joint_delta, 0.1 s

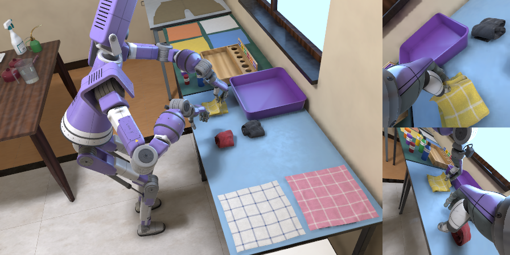R joints 48 59 -36 133 50 -62 15, 412 -141 863, 5 4 -100, 74 67 6, 46, tips 15 16 124, 21 77 125, 4 77 125, -13 78 122. L joints 91 25 -75 88 44 -76 57, 567 46 819, -20 1 -98, -98 7 20, 0, tips 15 -42 123, 21 -55 125, 4 -56 124, -13 -51 122. Torso joints 406. Base. Camera 278 -1318 1876, 6 75 -66, 97 -20 -13

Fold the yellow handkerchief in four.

R500500500500500501500501t500500500m500500500r500500500 L499492499481502505491501t502489496i499508497m500501499r500500500 B500500500
